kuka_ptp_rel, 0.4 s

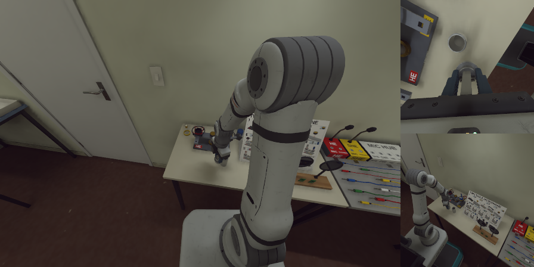R joints -9 16 135 0 28 78, 417 54 119, 1 0 -100, -94 -35 -1, 32. Torso joints 486. Base. Camera 4 151 739, 69 0 -72, 1 -100 0

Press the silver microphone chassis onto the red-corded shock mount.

PTP_REL {A1 -3.16, A2 2.57, A3 -11.45, A4 -0.09, A5 8.99, A6 -13.20}
GRIP(22.4)
